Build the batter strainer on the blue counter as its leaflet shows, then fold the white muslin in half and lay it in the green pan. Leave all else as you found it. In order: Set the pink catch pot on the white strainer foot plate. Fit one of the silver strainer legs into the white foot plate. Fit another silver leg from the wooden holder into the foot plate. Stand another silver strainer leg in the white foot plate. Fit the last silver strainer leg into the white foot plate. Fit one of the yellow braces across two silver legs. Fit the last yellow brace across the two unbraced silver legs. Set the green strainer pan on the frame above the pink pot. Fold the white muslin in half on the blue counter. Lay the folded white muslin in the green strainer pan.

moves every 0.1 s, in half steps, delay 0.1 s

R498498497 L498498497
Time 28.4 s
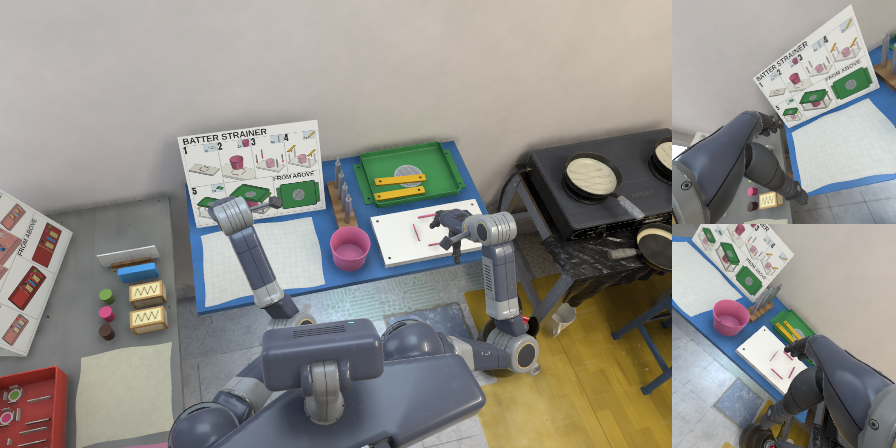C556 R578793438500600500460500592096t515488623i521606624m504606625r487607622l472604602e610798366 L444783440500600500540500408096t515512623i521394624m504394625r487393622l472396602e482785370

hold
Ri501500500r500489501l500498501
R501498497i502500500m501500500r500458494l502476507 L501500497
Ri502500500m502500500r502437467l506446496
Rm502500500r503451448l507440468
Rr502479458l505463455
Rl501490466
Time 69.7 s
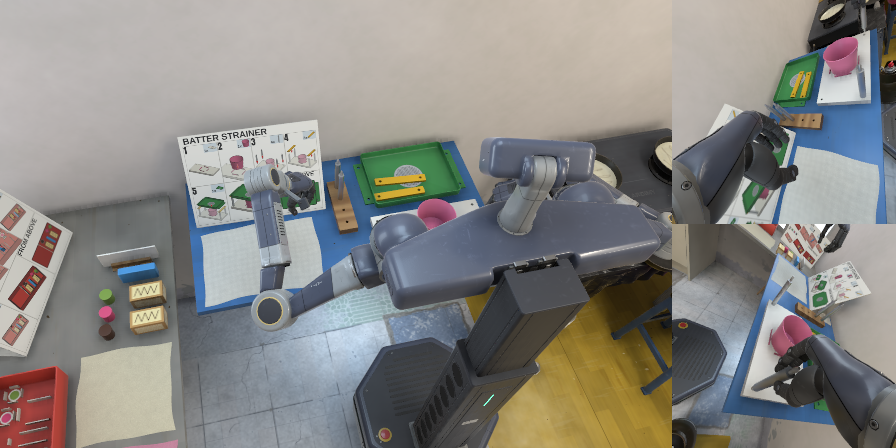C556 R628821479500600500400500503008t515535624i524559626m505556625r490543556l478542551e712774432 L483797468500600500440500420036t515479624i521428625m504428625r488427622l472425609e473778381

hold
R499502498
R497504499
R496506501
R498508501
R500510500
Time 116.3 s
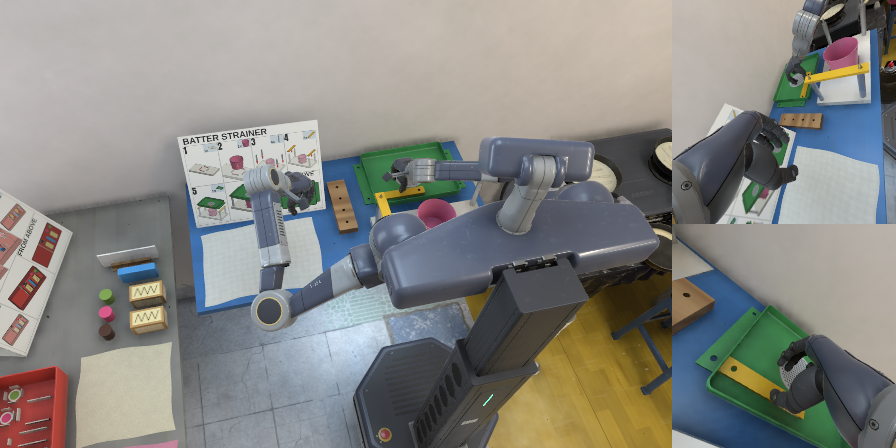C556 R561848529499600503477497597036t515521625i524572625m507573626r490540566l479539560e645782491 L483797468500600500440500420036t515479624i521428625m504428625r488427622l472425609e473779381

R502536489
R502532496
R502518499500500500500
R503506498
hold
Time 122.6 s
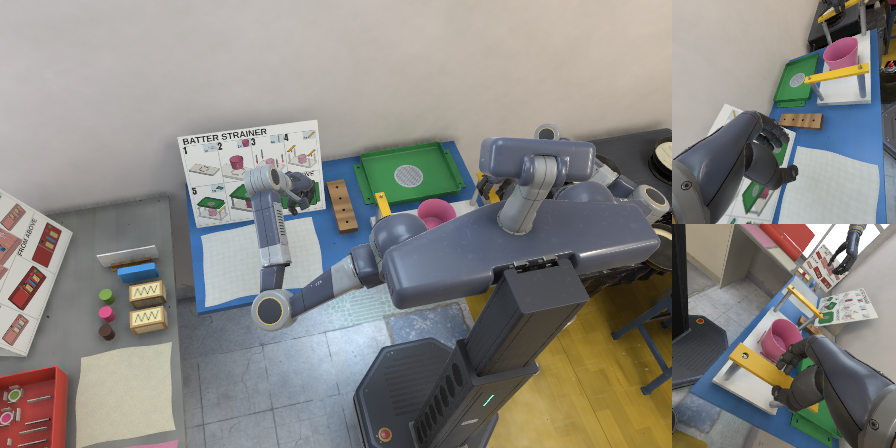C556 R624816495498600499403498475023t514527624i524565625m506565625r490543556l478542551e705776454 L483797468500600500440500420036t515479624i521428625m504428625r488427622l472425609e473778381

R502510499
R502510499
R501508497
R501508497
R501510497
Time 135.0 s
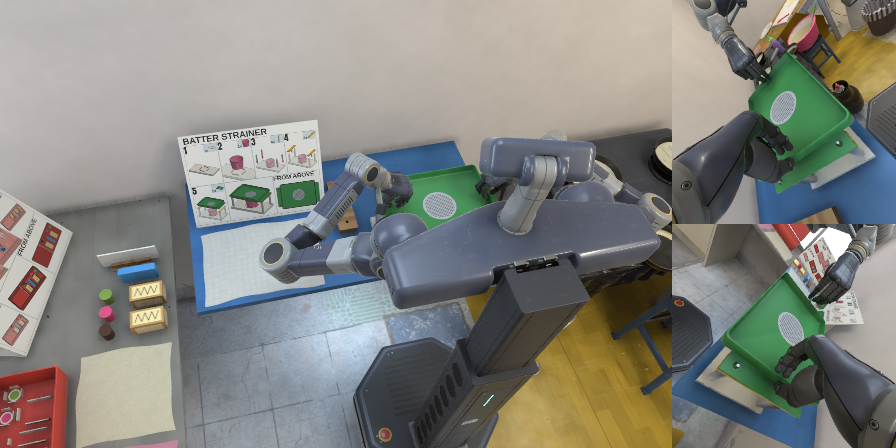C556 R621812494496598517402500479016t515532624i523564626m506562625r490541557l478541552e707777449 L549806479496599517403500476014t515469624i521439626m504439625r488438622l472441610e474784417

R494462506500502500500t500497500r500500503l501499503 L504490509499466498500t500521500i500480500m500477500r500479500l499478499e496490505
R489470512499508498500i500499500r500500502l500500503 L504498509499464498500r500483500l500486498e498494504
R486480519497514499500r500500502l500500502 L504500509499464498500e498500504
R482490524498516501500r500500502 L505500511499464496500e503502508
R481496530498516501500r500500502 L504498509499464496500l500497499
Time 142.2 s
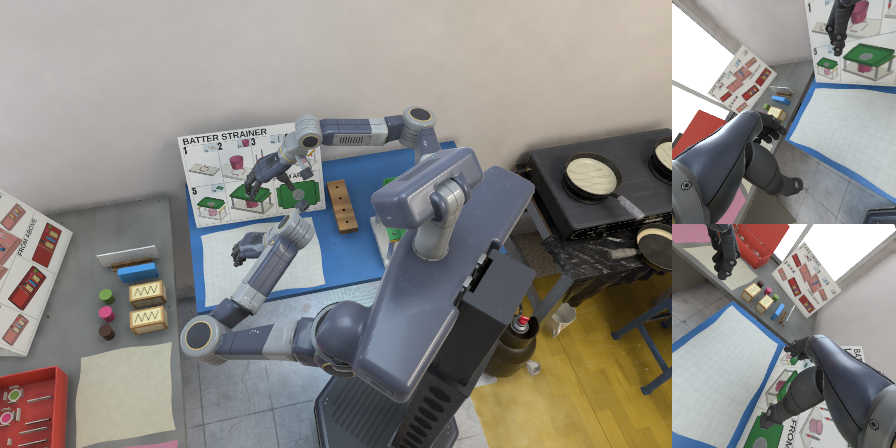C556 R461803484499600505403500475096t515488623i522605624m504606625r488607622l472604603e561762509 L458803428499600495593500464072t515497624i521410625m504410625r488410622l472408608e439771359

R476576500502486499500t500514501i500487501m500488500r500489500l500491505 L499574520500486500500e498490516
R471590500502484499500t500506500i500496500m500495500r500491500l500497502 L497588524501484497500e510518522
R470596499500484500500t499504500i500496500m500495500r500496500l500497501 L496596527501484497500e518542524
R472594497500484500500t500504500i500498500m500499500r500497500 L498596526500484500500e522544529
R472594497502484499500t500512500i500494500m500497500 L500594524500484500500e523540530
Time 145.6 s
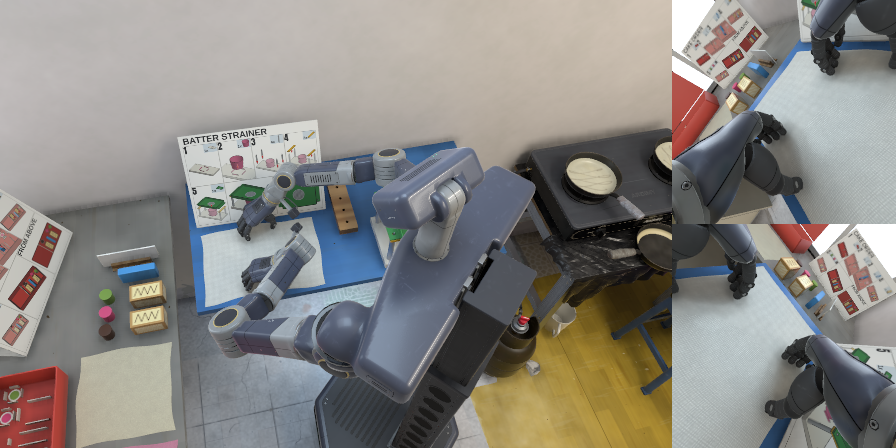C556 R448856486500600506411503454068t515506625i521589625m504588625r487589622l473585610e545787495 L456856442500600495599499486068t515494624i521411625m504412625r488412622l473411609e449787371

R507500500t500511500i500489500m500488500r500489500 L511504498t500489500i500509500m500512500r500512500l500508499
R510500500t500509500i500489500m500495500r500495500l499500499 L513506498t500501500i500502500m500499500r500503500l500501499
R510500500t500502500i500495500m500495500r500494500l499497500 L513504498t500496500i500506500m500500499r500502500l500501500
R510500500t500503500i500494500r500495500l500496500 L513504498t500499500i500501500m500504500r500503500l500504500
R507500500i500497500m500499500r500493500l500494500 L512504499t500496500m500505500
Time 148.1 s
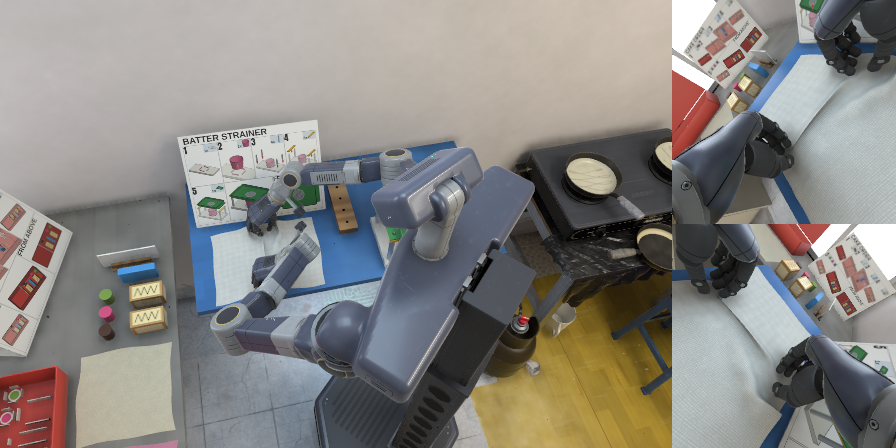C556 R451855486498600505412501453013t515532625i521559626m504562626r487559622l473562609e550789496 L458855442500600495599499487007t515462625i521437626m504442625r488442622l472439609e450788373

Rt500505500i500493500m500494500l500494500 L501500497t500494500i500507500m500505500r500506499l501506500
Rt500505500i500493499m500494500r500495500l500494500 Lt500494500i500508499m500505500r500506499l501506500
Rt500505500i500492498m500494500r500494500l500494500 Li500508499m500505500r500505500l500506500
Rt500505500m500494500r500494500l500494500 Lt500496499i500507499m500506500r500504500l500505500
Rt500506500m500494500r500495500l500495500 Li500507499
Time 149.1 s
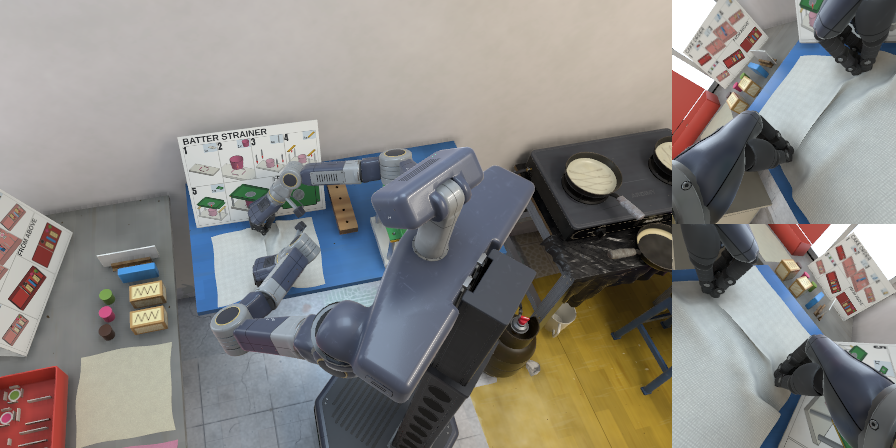C556 R451855486498600505412501453000t514542625i521551626m504549626r487547622l472549610e550789496 L458855442500600495599499487000t514457625i521450625m504451626r488453621l472451610e450788373

Rm501493497
hold
hold
R502494499 L502496499
R502476499 L502478499
R501458497 L502458499
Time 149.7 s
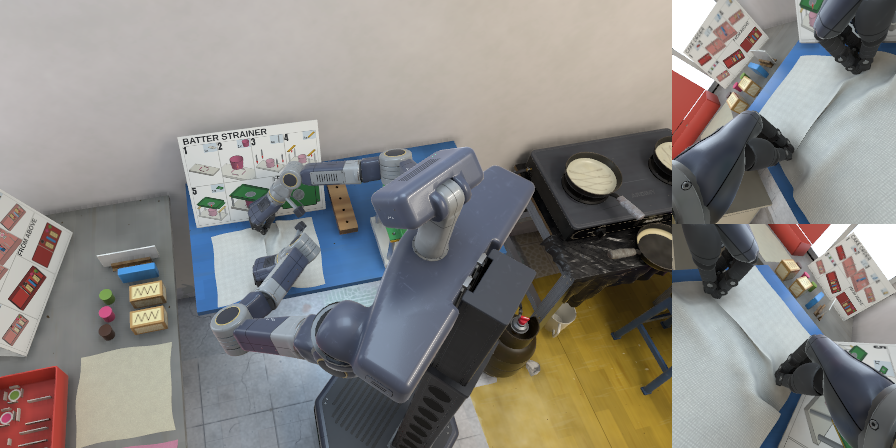C556 R452855486498600505412501453000t514544625i520551626m504548626r487547622l472549610e550788496 L458855442500600495599499487000t514454625i522448626m504450626r488453621l472451610e450788373

R501454497 L501454497
R502458499 L501460497e489480502
R502474499 L501476497
Rt501499499i501499499m500502499r500504500l501504500 L502492499t501502500i499502499m500499500r500496500l500497500
Rt501498499i502500500m499503499 Lt500504499
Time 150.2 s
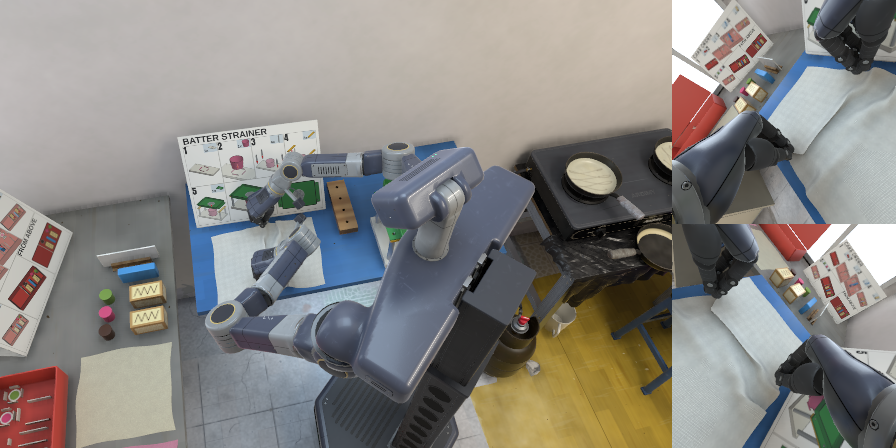C556 R452845487498600506412501453000t514544625i520551626m504548626r487547622l472549610e551785499 L459845442500600495599499487000t514454625i522448626m504450626r488453621l472451610e448784373

Ll500497500
Rt500503498i500498499m500501500 Lt500499498m500501499
Rt501505498i499497499m500499500 Lt501495498i500503499
Rt501507498i499496499 Li500503499m500501499
Rt501503499i500498499m501500500r500502500l499501500 Lt501496499i500502499m500499500r500499501l500499500
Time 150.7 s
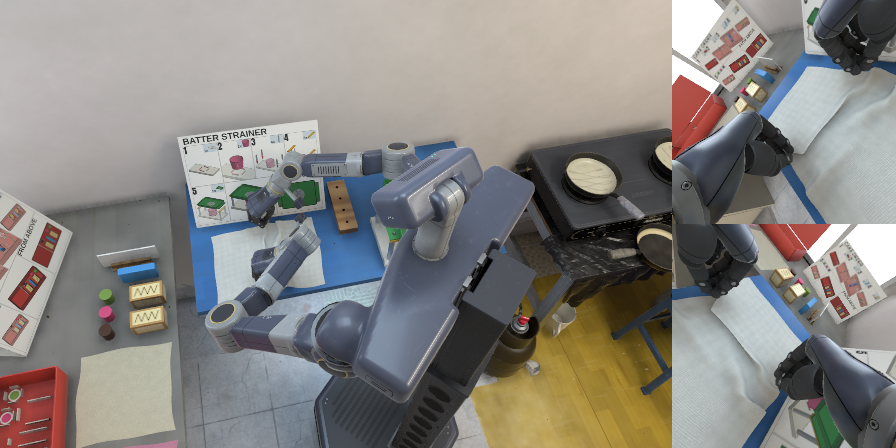C556 R451845487498600505412501453000t514543624i521552626m503551625r487551622l473553610e551785499 L459845442500600495599499487000t514458624i521448626m504450625r488449621l472447610e448784373

R501500497t500490502i501511502m499512502r499513502l497512502 L501500497t500509502i501489502m499488502r499489502l497488502
Rt500471502i501529502m499532503r499524502l497527502 L501502497t500529502i502474502m499469503r499471502l498472502
R501502497t501465501i501535501m500532501r499533500l500533499 Lt501536500i500465500m500469500r500469500l501467499
R501502497t501471498i499529498m501520498r501523499l503524497 L501502497t501529498i498477498r501479499l502480498
R501502497t501485498i499515497m501512497l502513496 Li498486498m501487498r501489498l502488497
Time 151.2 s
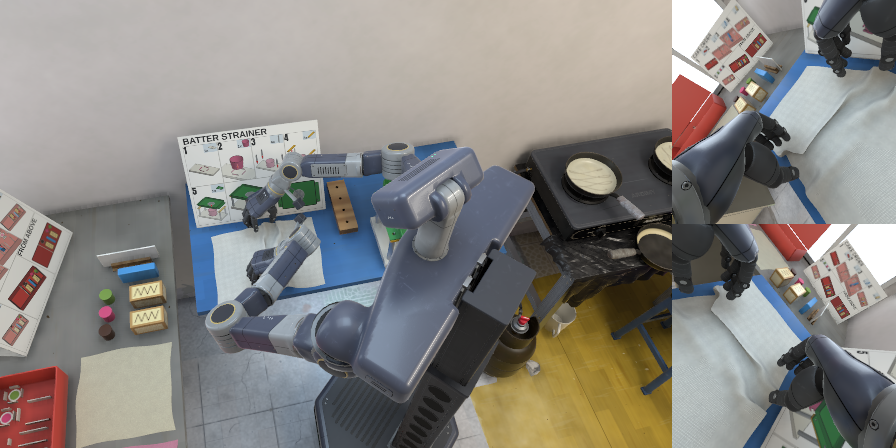C556 R451846486498600505412501453052t514513626i522579629m503581628r486580623l470584611e551785498 L458846442500600495599499487053t515487626i523419627m504420627r487419623l471416611e448784373

Ri499507498r501507498l501506498 L501502497t500506499i499494499r500492499l501494498
R501502497501500497500i500503499m500505499 L501502497
R501502497i500501499 L501504497
R501502497r500501500
R501502497 L502502499499502498500
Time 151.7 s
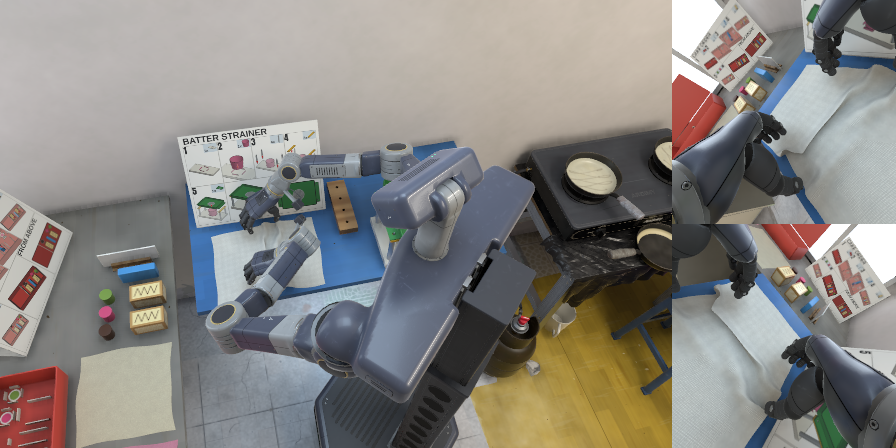C556 R451847486499600505412502453072t515503624i521590626m504590625r487591621l472593608e550785498 L458847442500600495599499487072t515496624i521410626m504410625r487409622l472408608e448784373

R501502497 L502502499
R501502497 L501502497
R501502497 L501502497
R501502497 L502502499
L502502499
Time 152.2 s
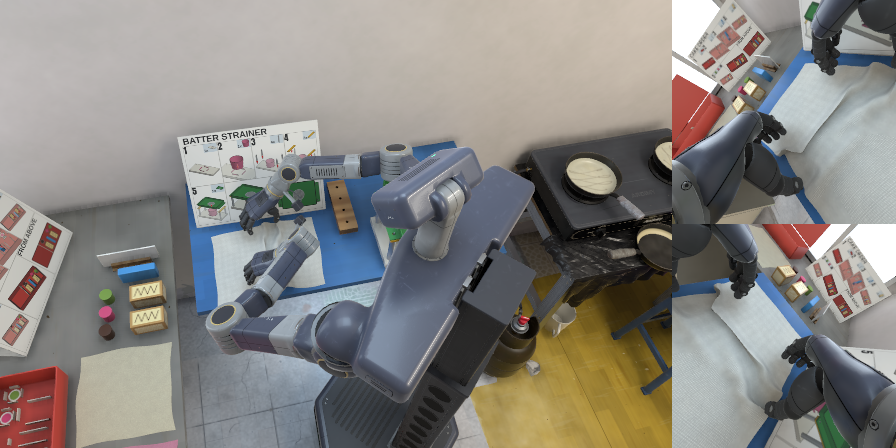C556 R451848486499600505412502453072t515503624i521590625m504590625r487591621l472593608e550785498 L458848442501600494599498486072t515497624i521410626m504410625r487409622l472408608e448784372

R501500497
R501500497 L501500497
R501500497 L501500497
R501500497
L502500499
hold
L501500497
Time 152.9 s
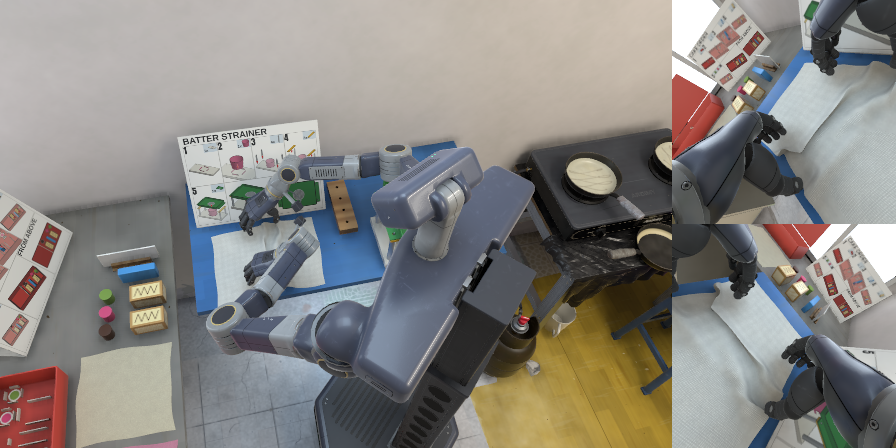C556 R451848486499600505412502453072t515503624i521590625m504590625r487591621l472593608e549786497 L458848442501600494599498486072t515497624i521410626m504410625r487409622l472408608e448785372

hold
hold
R502514499502500499500e492498498 L502514499501500497500
R502530499 L502528499
R502532499 L502532499
R502528499 L502528499
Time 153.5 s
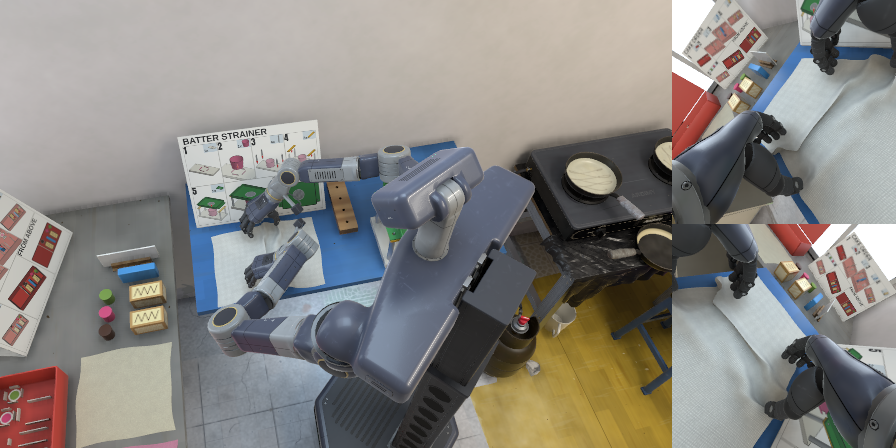C556 R451853486500600506412503453072t515503624i521590625m504590625r487591621l472593608e549786497 L458852442502600494599497486072t515497624i521410626m504410625r487409622l472408608e449786372

R502516499 L502518499
hold
R501500497500500500500
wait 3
R502502499i500501500 L501502497
L501504497
R502504499
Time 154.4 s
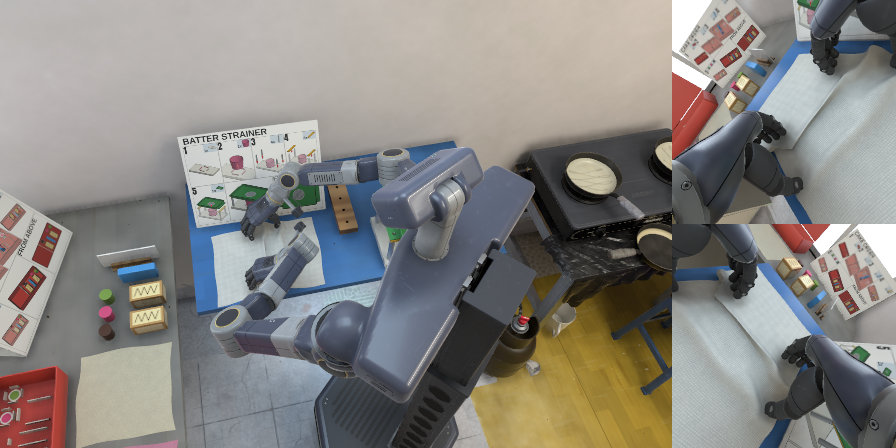C556 R451856486500600506412503453072t515503624i521590625m504590625r487591621l472593608e548788496 L459856442502600495599497486071t515497624i521410625m504410625r487409622l472408608e450788372

L501506497i501499500m500499500
hold
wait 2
Rt500506500i500495500m500495500r500495500l501495501 L502504499t500493501i500504500m500505500r500504500l500505501
R503504498t500513500i500488500m500488500r500488500l501488501 L504504499t500486501i500512500m500512500r500511500l500512501
R507504500t500512500i500488500m500488500r500488500l500487501 L506504498t500487500r500511500l500513500
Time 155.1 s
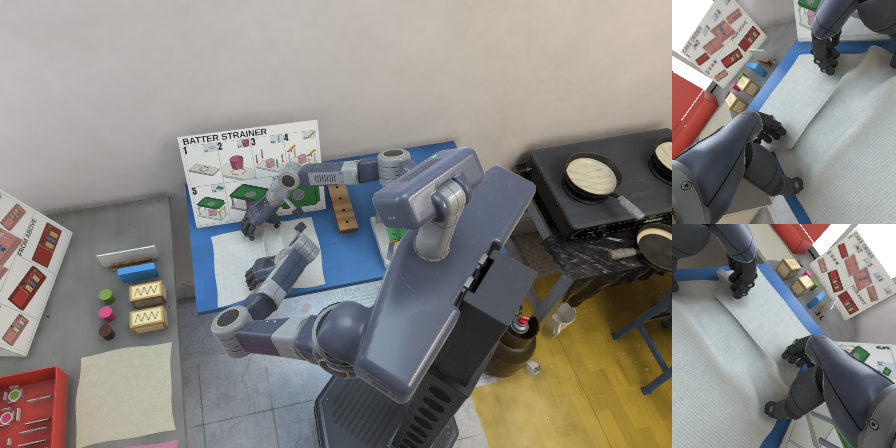C556 R451856486499600506412502453070t515504624i521590625m504589625r487589621l472591609e548788495 L458856442501600495599498486070t515495624i521411625m504411625r487410622l473410609e450788372

R510504500t500511500i500497500m500488500r500488500l500489500 L511504498t500491500i500508500m500512500r500512500l500510500
R513504501t500502500i500497500m500499500r500497500l500498500 L515506497t500497500i500498500m500505500r500505500l500504500
R513504501t500509499i500491500m500499500r500498500l500499500 L516506499t500498500i500498500m500505500r500506500l500503500
R511504502t501516497i500485499m500497499r500499500 L514504500t500497500l500501500
R511504502t501518497i500484499m500495499l500498500 L513504501t500500499m500501499r500499499l500497500
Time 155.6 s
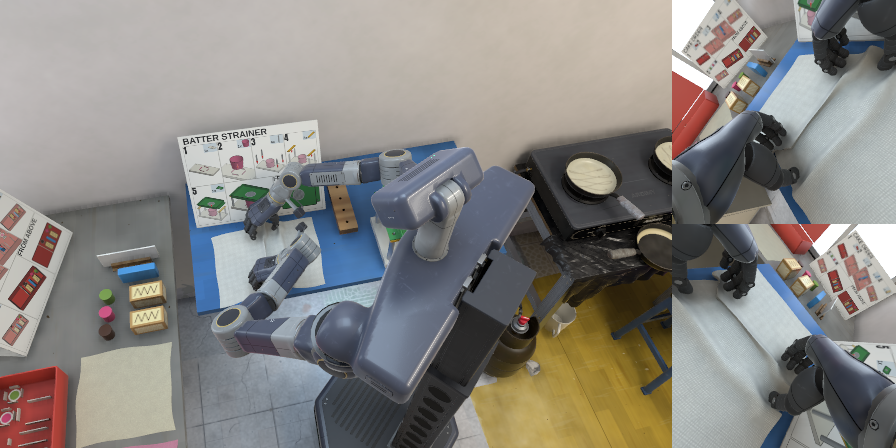C556 R452856486499600506412502453048t515518624i520586625m504577625r487576622l473578609e550789496 L459856442501600495599499486050t515482625i520411625m504424626r487425622l472424609e451789372

R511504502t501514497i500486499m500493499r500496500l500496500 L512506499t500492498i500508500m500502499r500498499l500498500
R511504502t501509498i500488499m500493500r500494500l500494500 L512506499t501484497i501513500m500504499
R511504502t500503499r500493500l500494500 L514506500t501482496i501516500m500505499
R511506502t499498501i501494499m500496500r500494500l500494500 L514508500t501486497i500515500m500505499r500502500l500501500
R511504502t499495502i501497500r500495500l500495500 L516508499t501491498i500515499m500505499r500504500l500503500
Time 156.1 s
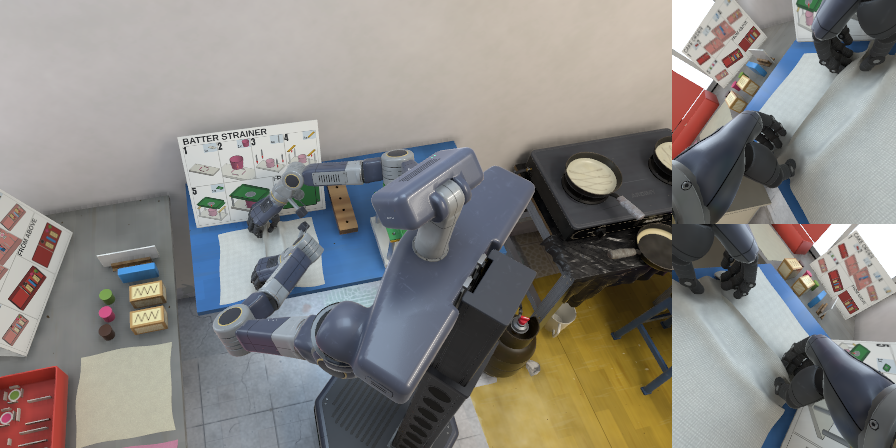C556 R454856486499600506412502453014t517539620i520569625m504567624r487569622l472571609e552789496 L461856442501600495599499486031t516467622i521413625m504429624r487425621l472423609e452789373

R513504501t499494502i501498500 L516508499m500504500l500504500
R511506502t499485503i500504501m500507501r500507500l500507500 L516506499t500499500m500504500r500504500l500504500
R502498499500500500500i500504501 L502498499500500500500t499503502r500504500l500504500
Lt499502501m500503500r500504500l500504500
Lt500500501i500504500m500503500r500504500l500504500
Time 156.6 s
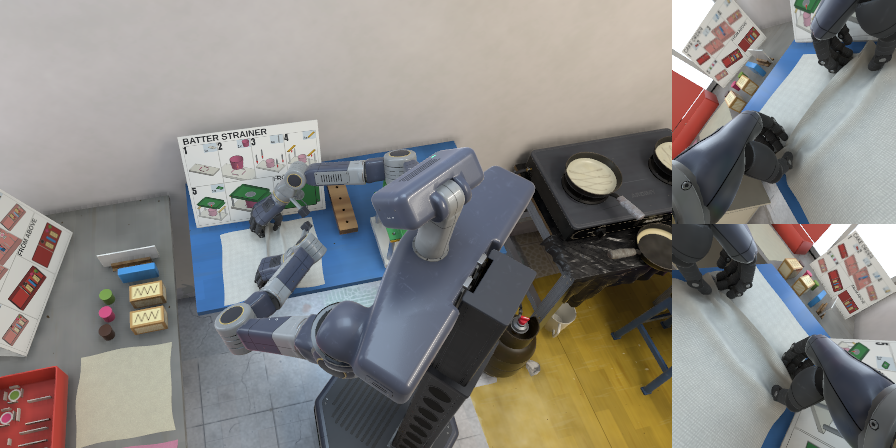C556 R455856487499600505411502454031t515524624i521571625m504571625r487571622l472573610e553789496 L463856443500600495599499486014t517460620i521425624m504435624r487430621l472428609e452790374

Lt500498500i500503500m500503500l500503500
Lt500497500i500503500r500503500l500503500
Lt500499500m500502500r500503500l500503500
Ri500501500 Lt500501500
Lt499503501i500499500r500502500l500502500
Lt499515503i500501501m500493501r500496500l500495500
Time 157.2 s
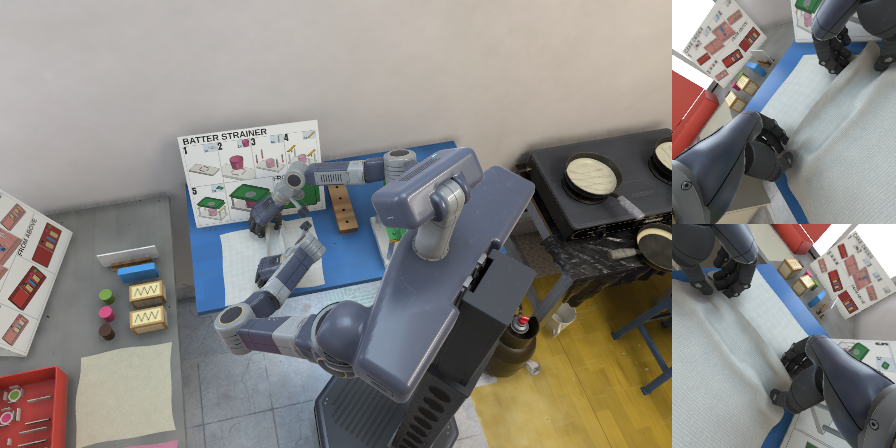C556 R455856487499600505411502454036t515521624i521572626m504572625r487573622l472575609e553789496 L462856443500600495599499486009t516459621i521431624m504440624r487436621l472434609e452789374

Lt499519503i500497501m500488501r500491500l500491500
Rt500502500i500499500m500499500r500498500l500499500 Lt499509502i500499501m500495501r500497501l500498500
Rt500506500i500495500m500495500r500495500l500496500 Lt500496500i501504500m500504500r500504500l500505500
R502498499499500503500r500495500 L501496497t500493500m500504500r500505500l501505500
R502496499t500505500i500494500m500495500r500495500l500495500 L502496499501500502500t500494500i500505500m500505500r500506500l501506500
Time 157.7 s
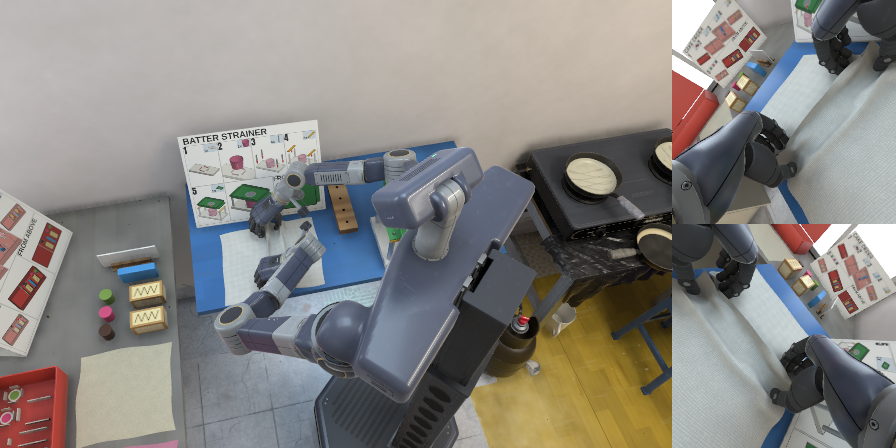C556 R455856487499600505411502453033t515523624i521572626m504571625r487570622l472573609e553789496 L462856443500600495599499486026t515473624i521431625m504433625r487433622l472431609e452789374

Rt500505500i500495500m500495500r500495500l500495500 Lt500496500i500504500m500504500r500505500l500506500
Rt500504500i500495500m500495500r500495500l500495500 Lt500496500i500504500m500505500r500505500
Rt500504500i500494500m500495500r500495500l500494500 L501500497t500496500i500505500m500505500r500505500l500506500
Rt500505500i500494500m500495500r500495500l501494500 Lt500496500i500505500m500505500r500505500l500506500
Ri500494500m500495500r500495500l501494500 Lt500496500i500505500m500505500r500505500l500506500
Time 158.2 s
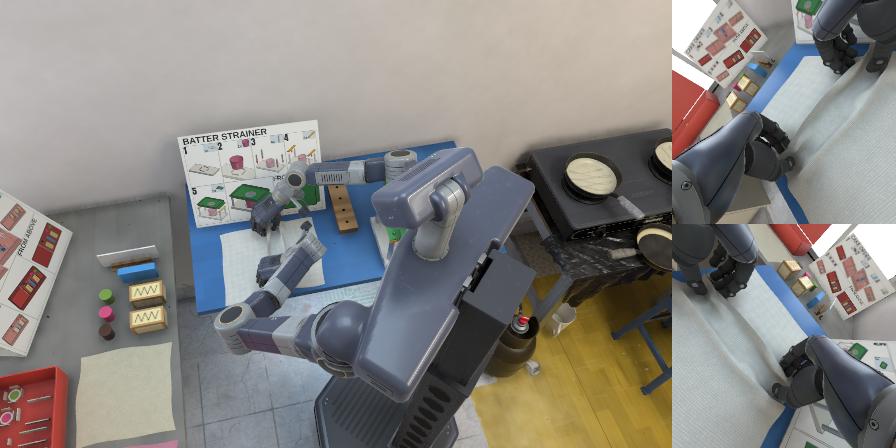C556 R455855487498600505411501453016t515531625i521562626m504562625r487562622l472565610e554790496 L462855443500600496599500486010t515465624i521438625m504441625r487441622l472440609e452789374

Rt500505500i500494500m500495500r500495500l500494500 Lt500495500i500505500m500505500r500506500l500506500
Rt500505500i500494500m500495500r500495500l500494500 Lt500495500i500505500m500505500r500506500l500506500
Rt500505500i500493500m500495500r500495500l500494500 Lt500495500i500506500m500505500r500506500l501505500
Rt500505500i500493499m500495500r500494500l500494500 Lt500493499i500507499m500506499r500505500
Rt500506500i500492498m500494500r500494500l500494500 Lt500493499i500508499m500507499
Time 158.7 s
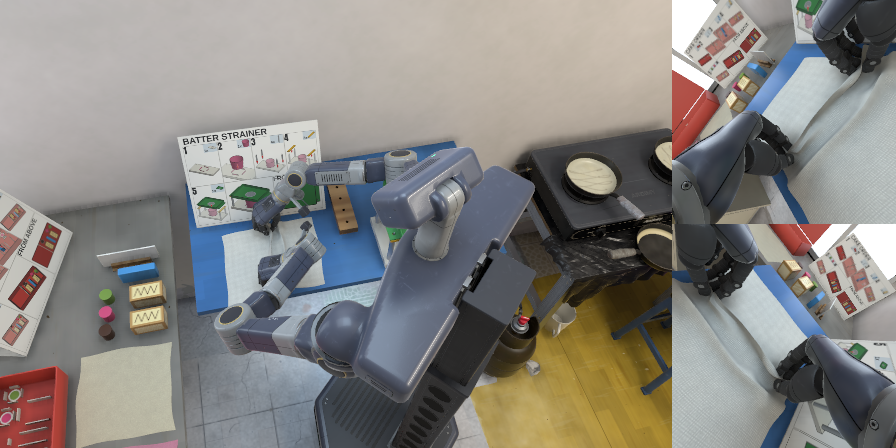C556 R455855487498600505411501453002t515537625i521555626m504555626r487554622l472555610e554790496 L462855443500600496599500486001t515461625i521444626m504446626r487449622l472450610e452789374

Rm500494500r500494500 Lt500495498m500504498
Rt500508498i499495498m500498499 Lt500488496i499508497m500505497
Rt501515495i499491497m501497498 Lt501480493i498511496m500506496
Rt502522492i498488495m501495496 Lt501475491i498512495m500507496
Rt502525491i498487495m501494497
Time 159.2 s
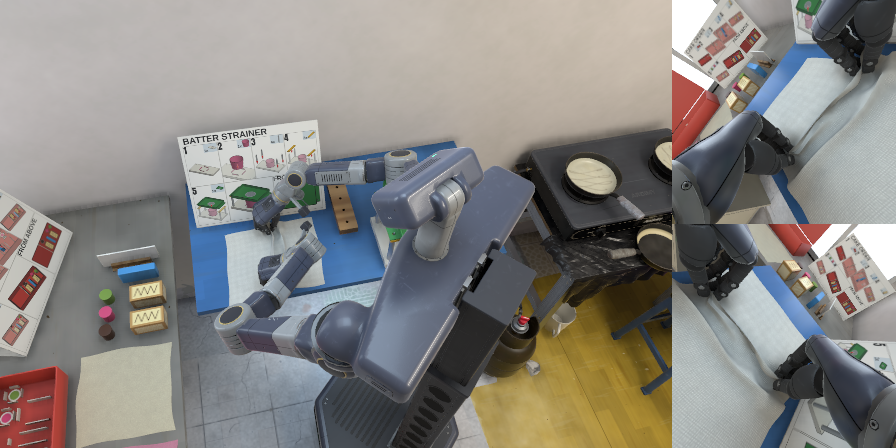C556 R455855487498600505411501453000t515536626i521550626m504551626r487547622l472549610e554790496 L462855443500600496599500486000t515462626i522446626m504448626r487453622l473451610e452789374

hold
hold
hold
R500480500 L501478497
R500460500 L501458497
R500452500 L501452497
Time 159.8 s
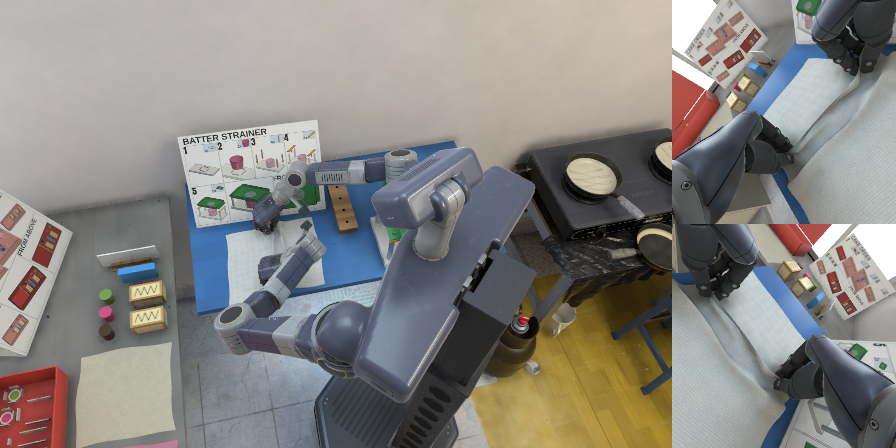C556 R455854487498600505412501453000t514537626i519551626m505550626r487547622l472549610e554789497 L462854443500600496599500486000t515460626i521446627m503448626r487453622l473451610e452789374

R502458499 L501458497e491480504
R502474499 L501474497
hold
hold
hold
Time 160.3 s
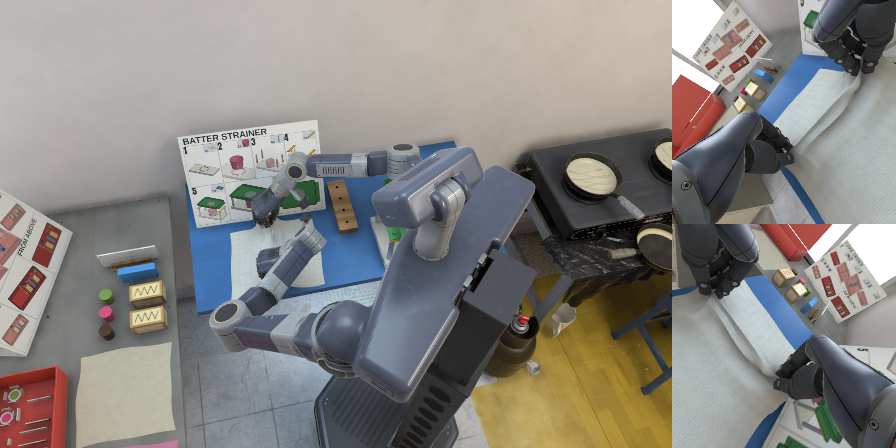C556 R455846487498600505411501453000t514537626i519551626m505550626r487547622l472549610e555786499 L462845443500600496599500486000t515460626i521446627m503448626r487453622l473451610e450785374

hold
R502494499 L501496497
R502478499 L501480497
R502460499e496478512 L502462499
R502456499 L503458498
R502462499 L501464497
